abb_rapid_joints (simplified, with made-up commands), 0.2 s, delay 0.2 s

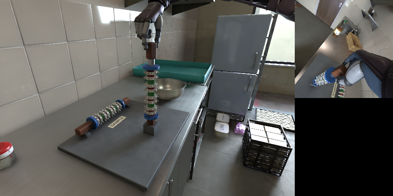R joints 115 45 -108 103 121 -53 -24, 476 -69 323, 0 -1 -100, 27 96 -1, 23, tips 13 15 104, 13 64 105, 5 36 62, -8 34 54, -18 32 49. Torso joints 813. Base. Camera 284 401 372, 37 -84 -40, -92 -40 -1
MoveAbsJ [115.2,44.8,-107.5,103.0,121.3,-52.9,-24.3], v10, fine, tool0;
g_MoveTo 22.9;
Set_thumb [12.6,14.7,104.1];
Set_index [13.0,64.2,105.3];
Set_middle [5.2,36.2,61.9];
Set_ring [-8.1,33.8,54.1];
Set_little [-17.9,32.4,49.3];
Set_torso [813.2];
Set_base [0.0,0.0,0.0];

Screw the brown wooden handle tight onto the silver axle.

MoveAbsJ [106.3,39.0,-98.1,88.5,133.9,-72.7,-60.4], v300, fine, tool0;
Set_thumb [12.7,14.8,104.1];
Set_index [13.0,64.2,105.2];
Set_middle [5.3,36.2,62.0];
Set_ring [-8.1,33.8,55.7];
Set_little [-17.7,32.5,49.4];
Set_base [0.1,0.2,0.0];
